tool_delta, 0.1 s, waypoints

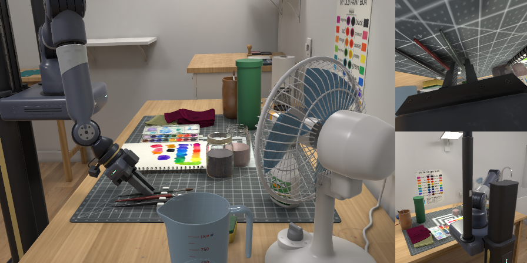R -147 467 953, 68 74 -4, 6 0 100, 19. Base. Camera 488, -1 31 95, 100 4 0

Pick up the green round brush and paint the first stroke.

R500500500500500499481 B499500500
